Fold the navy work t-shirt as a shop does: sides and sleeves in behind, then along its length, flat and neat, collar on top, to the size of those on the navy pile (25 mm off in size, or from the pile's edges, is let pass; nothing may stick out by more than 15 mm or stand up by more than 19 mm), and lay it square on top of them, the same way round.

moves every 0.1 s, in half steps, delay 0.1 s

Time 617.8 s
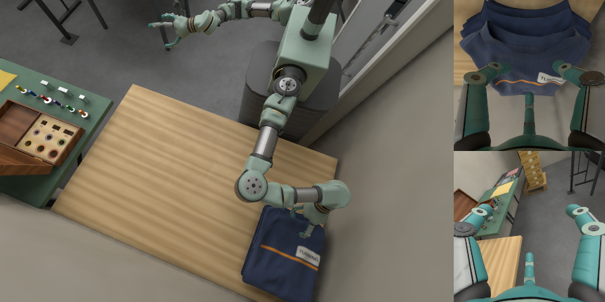C570 R441685464406531516534575557130t500427647i563536647m437537647e533690510 L595718245483589458597523510069t500549647i534480647m466481647e537658273

L507528505487500506500t500488500i495503500m505503500
L505518504490500503500t500488500i497502500m504502500
Lt500499500i497502499m504502499
Lt500496499i492505498m509505498
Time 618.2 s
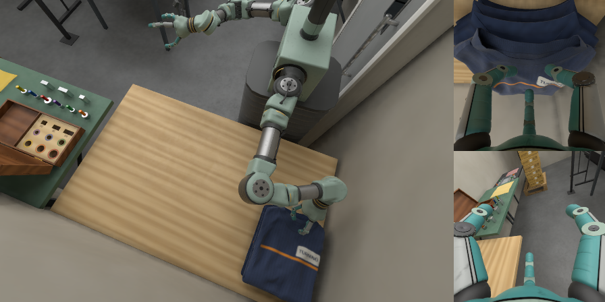C570 R441685464406531516534575557130t500427647i563536647m437537647e533690510 L596723245481585451596526508049t500534647i527484647m473484647e539658272

Lt500498500i499500500m501500500
Lt500494499i496502499m504503499
Lt500498501i503498501m497498501
Lt500499500i499500500m501501500
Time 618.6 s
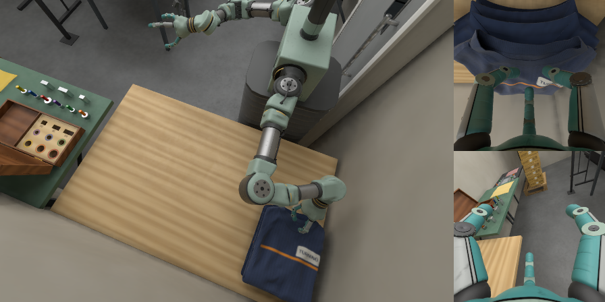C570 R441685464406531516534575557130t500427647i563536647m437537647e533690510 L596723246481585450596526508041t500531646i523487646m477487646e539658272

L502500501t500499501i503498501m497498501
L502502501
L501508503t500499500
L501514503
L501520503500502500500
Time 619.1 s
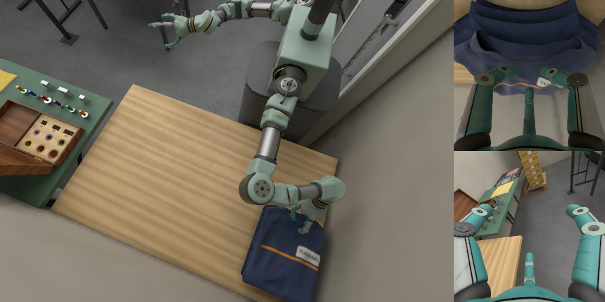C570 R441685464406531516534575557130t500427647i563536647m437537647e533690510 L596724246481585451596526508043t500530647i525485647m474485647e540658272

L501524503
L501528503
L501530503500502500500
L501528503500504500500
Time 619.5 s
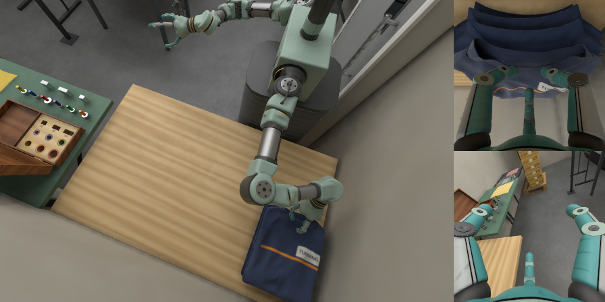C570 R441685464406531516534575557130t500427647i563536647m437537647e533690510 L595729246480585451596526506044t500530647i526485647m474485647e541659271

L501526503
L504520501
L502514501
L502508501
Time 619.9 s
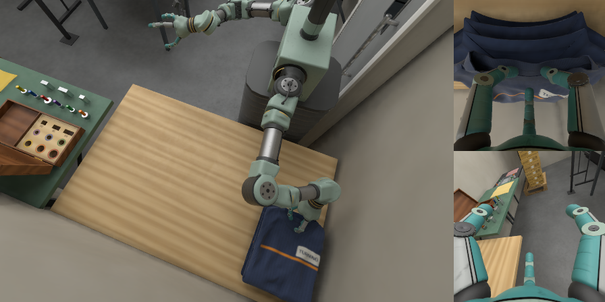C570 R441685464406531516534575557130t500427647i563536647m437537647e533690510 L595733246480585451596526505043t500529646i525484646m474485647e543659271

Li502502500
hold
L500506500t500502501i503503501
hold
Li504504501
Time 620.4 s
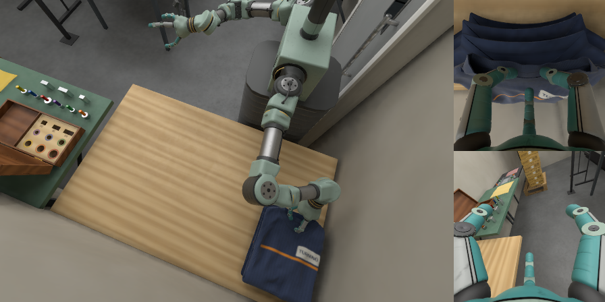C570 R441685464406531516534575557130t500427647i563536647m437537647e533690510 L596733246480585451597526505043t500529646i524483646m474485647e543659271

Lt500503501
Lt500503502
L499506502t500504502i505505501
L501506504
hold
L502508507i505505501
L503508510501498503500t500505501i506505501
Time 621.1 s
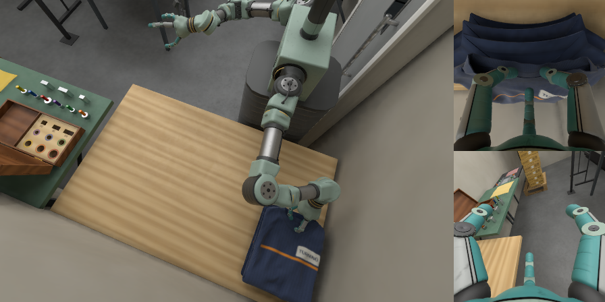C570 R441685464406531516534575557130t500427647i563536647m437537647e533690510 L596733246480585451597525505042t500529647i524484646m474485647e543659271

L502508511i506505502
L502506511
L503504510501498503500t500506502i506502502
L503504510i506500502
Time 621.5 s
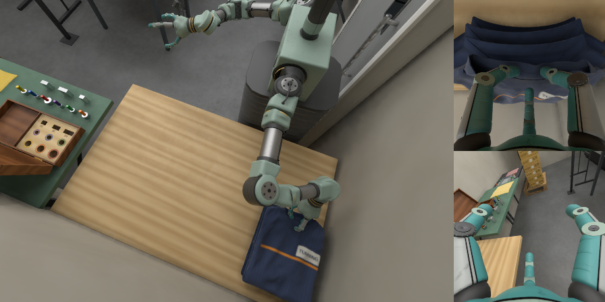C570 R441685464406531516534575557130t500427647i563536647m437537647e533690510 L596733247480585451596526505042t500530646i525488646m474485647e543659271

L505504510i507500501
L504504512500496500500t500505501i507499501
L504504512
L504504512i507499501
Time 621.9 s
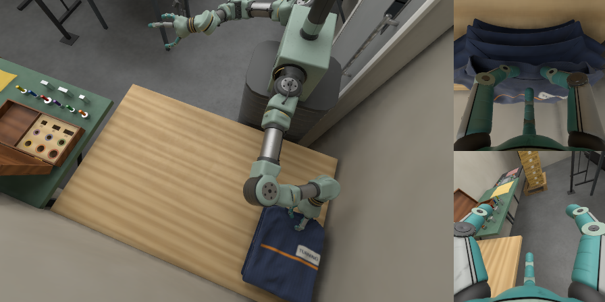C570 R441685464406531516534575557130t500427647i563536647m437537647e533690510 L596734249481585450596525507043t500530647i525487646m474485647e543659271

L503504510501498503500i507499501
L503502510i508499501
L503502510i508499502
Li507499502
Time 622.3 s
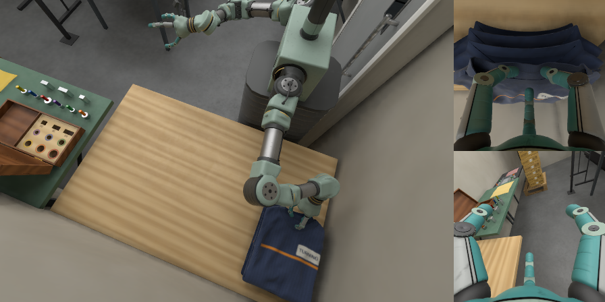C570 R441685464406531516534575557130t500427647i563536647m437537647e533690510 L597733249481585450596526507044t500530647i526486646m474485647e544659271

Li507499502
hold
L501504504i507499501
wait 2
L501502504
L501500504
L501496504
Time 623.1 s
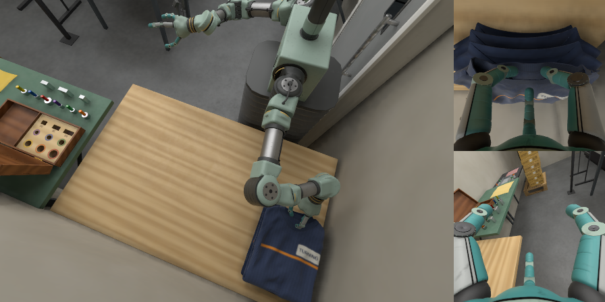C570 R441685464406531516534575557130t500427647i563536647m437537647e533690510 L597733250481585450596526507045t500530647i527485646m474485647e544659270

L501490504t500504501i506499502
L501480503
L501470503t500505501i506498501m498499500
L502458501504500499500t500501500i503498500
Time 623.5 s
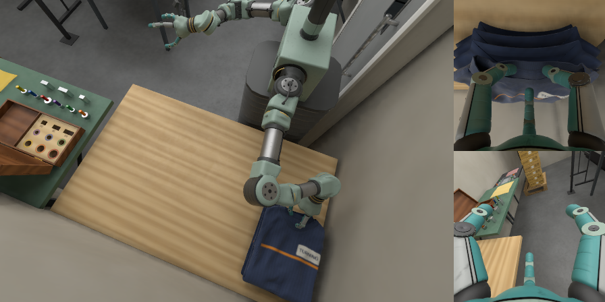C570 R441685464406531516534575557130t500427647i563536647m437537647e533690510 L597731250481585451596526508051t500534648i532484648m474485647e543659271

L500450500510500497500t500501499i500498499m496498500
L498440495515500495500t500501499i499498499m495497500
L493432491518500491500
L491428488520500492500t500508500i505496499m492495500
